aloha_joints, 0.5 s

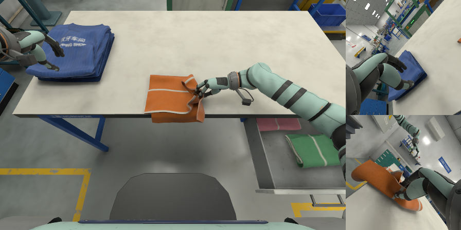R joints 47 54 -47 90 150 -59 -68, 482 -102 833, 0 56 -83, 0 83 56, 4, tips 13 26 106, 21 41 105, 2 43 107. L joints 65 106 -52 131 78 -60 79, 483 333 1002, 17 0 -99, -99 0 -17, 35, tips 13 -15 105, 17 -63 106, 3 -63 106. Torso joints 199. Base. Head 0 53. Camera 158 1 1298, 45 0 -89, 0 -100 0
[1.130, 1.850, -0.908, 2.291, 1.368, -1.050, 1.374, 0.43, 0.013, -0.015, 0.105, 0.017, -0.063, 0.106, 0.003, -0.063, 0.106, 0.819, 0.936, -0.824, 1.578, 2.624, -1.028, -1.185, 0.05, 0.013, 0.026, 0.106, 0.021, 0.041, 0.105, 0.002, 0.043, 0.107, 0.199, 0.000, 0.000, 0.000, 0.002, 0.918]

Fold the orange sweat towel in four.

[1.134, 1.851, -0.906, 2.291, 1.374, -1.053, 1.372, 0.44, 0.013, -0.015, 0.105, 0.017, -0.063, 0.106, 0.004, -0.063, 0.106, 0.700, 0.897, -0.686, 1.556, 2.628, -1.101, -1.205, 0.00, 0.015, 0.050, 0.097, 0.016, 0.031, 0.100, 0.004, 0.034, 0.102, 0.197, 0.000, 0.000, 0.000, 0.001, 0.918]
